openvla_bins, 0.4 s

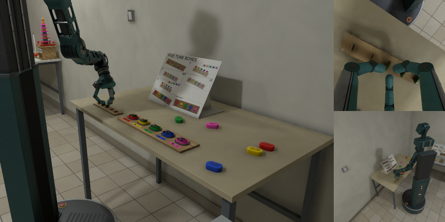R -317 -38 1554, 0 94 33, -61 -26 75, 19, tips 0 -18 137, 15 9 136, -15 9 137. Base. Camera 495, 0 -95 -32

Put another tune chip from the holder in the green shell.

128 137 131 128 128 128 33 128 128 128 128 128 128 128 128 128 128 128 128
